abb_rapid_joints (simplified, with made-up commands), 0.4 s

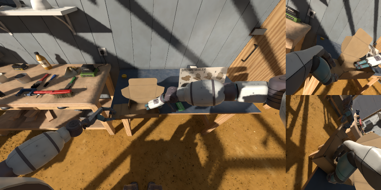R joints 92 46 -114 107 68 -27 -31, 600 -95 829, 35 -8 -93, -5 99 -11, 59, tips 21 17 153, 28 97 154, 6 96 155. L joints 4 60 -26 108 138 -14 -27, 514 231 851, 8 -88 -47, -99 -5 -9, 28, tips 22 -34 153, 30 -82 155, 6 -82 155. Torso joints 541. Base. Head 0 49. Camera 139 0 1517, 66 0 -75, 0 -100 0
T_ROB_R: MoveAbsJ [91.8,46.3,-113.9,107.5,67.9,-26.6,-30.9], v10, fine, tool0;
T_ROB_R: g_MoveTo 58.9;
T_ROB_R: Set_thumb [21.0,17.4,153.4];
T_ROB_R: Set_index [28.1,97.3,153.6];
T_ROB_R: Set_middle [6.3,96.1,154.5];
T_ROB_L: MoveAbsJ [4.3,59.6,-26.2,108.2,137.5,-13.8,-26.6], v10, fine, tool0;
T_ROB_L: g_MoveTo 28.0;
T_ROB_L: Set_thumb [21.7,-33.8,153.2];
T_ROB_L: Set_index [29.6,-82.3,154.9];
T_ROB_L: Set_middle [5.8,-82.2,154.6];
Set_torso [540.6];
Set_base [0.0,0.0,0.0];
Set_head [-0.1,48.6];

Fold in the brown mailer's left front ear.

T_ROB_R: MoveAbsJ [91.4,45.4,-114.1,106.6,65.7,-28.3,-29.4], v30, fine, tool0;
T_ROB_R: g_MoveTo 58.1;
T_ROB_R: Set_thumb [21.4,19.4,153.4];
T_ROB_R: Set_index [30.1,100.5,154.8];
T_ROB_R: Set_middle [6.3,95.4,154.6];
T_ROB_L: MoveAbsJ [-3.4,58.9,-23.0,113.5,135.9,-10.8,-28.5], v150, fine, tool0;
T_ROB_L: g_MoveTo 27.8;
T_ROB_L: Set_thumb [21.7,-34.2,153.7];
T_ROB_L: Set_index [29.6,-82.4,154.9];
T_ROB_L: Set_middle [5.9,-82.1,155.1];
Set_torso [539.5];
Set_base [0.0,-0.1,0.0];
Set_head [0.0,48.6];
